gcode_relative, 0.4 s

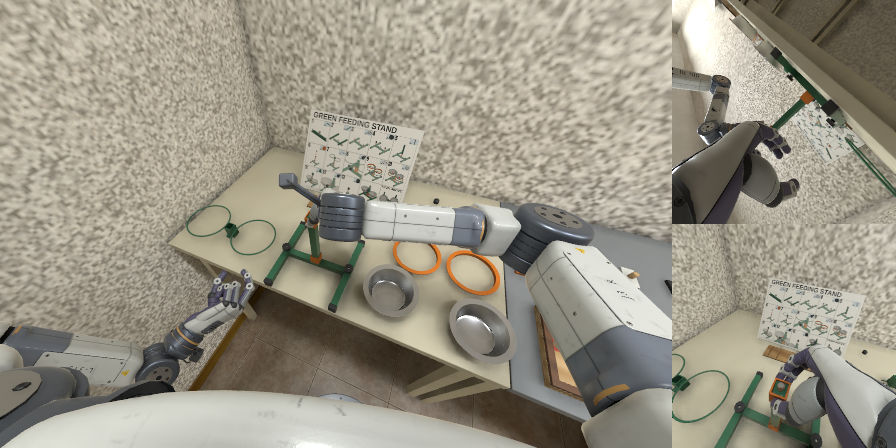R 506 118 1069, 14 49 -86, 97 -23 3, 22, tips 15 27 124, 23 65 125, 6 64 125, -10 43 56, -22 42 51. L 373 301 969, 98 13 15, -13 99 -1, 38, tips 15 -20 124, 23 -73 126, 6 -73 125, -10 -40 66, -22 -40 59. Base. Head 8 49. Camera 127 10 1498, 65 9 -76, 13 -99 0

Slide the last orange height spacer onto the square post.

T1 G91 G1 X0.2 Y-0.1 Z-53.0 A0.0 B0.0 C0.0 S7.3
T2 G91 G1 X0.0 Y0.0 Z0.0 A0.0 B0.0 C0.0 S37.5
